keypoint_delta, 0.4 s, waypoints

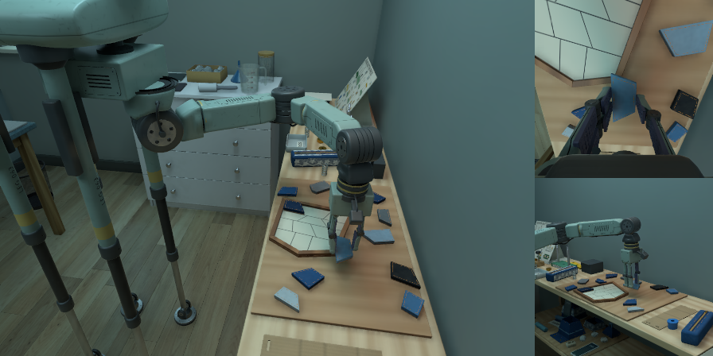R 178 536 590, 1 100 -1, 100 -1 -7, 39. Base. Camera 608, 0 53 85, 100 0 0

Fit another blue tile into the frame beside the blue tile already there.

R485500575520500535475501466 B500500500
